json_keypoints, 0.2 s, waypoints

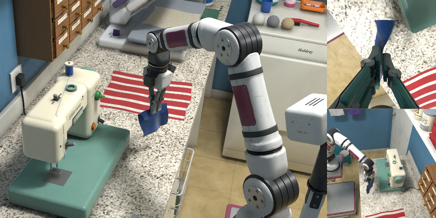R 652 -344 1093, 0 0 -100, 88 -48 0, 2. Camera 387 1040 2011, 14 -83 -55, -97 -22 8
{"arm": {"points": [652.8, -344.6, 1212.8, 642.5, -339.0, 1092.8, 662.2, -349.6, 1092.7]}}

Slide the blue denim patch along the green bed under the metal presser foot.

{"arm": {"points": [668.7, -338.8, 1228.1, 660.0, -332.2, 1108.2, 676.4, -344.7, 1108.1]}}
